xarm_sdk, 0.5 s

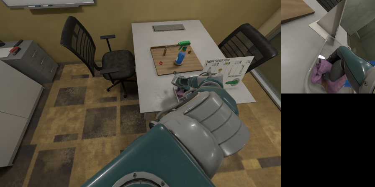R 240 -645 30, -6 -5 -100, -50 -87 8, 22, tips 12 8 124, 21 44 123, 3 46 124, -13 48 122, -28 88 110. Base. Head -37 62. Camera 102 -41 853, 38 -28 -88, -60 -80 0
arm.set_servo_cartesian([240.4, -644.9, 29.6, 175.6, 1.7, -30.0])
arm.set_gripper_position(198)
arm.move_thumb(11.9, 7.7, 124.0)
arm.move_index(20.8, 43.8, 123.4)
arm.move_middle(2.6, 46.3, 124.4)
arm.move_ring(-12.9, 48.1, 122.0)
arm.move_little(-28.0, 87.5, 109.8)
base.move(0.0, 0.0, 0.0)
head.move(-36.9, 62.0)

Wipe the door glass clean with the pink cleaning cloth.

arm.set_servo_cartesian([238.1, -643.6, 32.4, 174.7, 1.8, -30.0])
arm.set_gripper_position(65)
arm.move_thumb(17.8, 48.7, 115.1)
arm.move_index(18.3, 28.4, 115.2)
arm.move_middle(5.2, 37.8, 119.7)
arm.move_ring(-12.5, 47.5, 121.9)
arm.move_little(-27.3, 87.9, 109.7)
base.move(0.0, 0.1, 0.0)
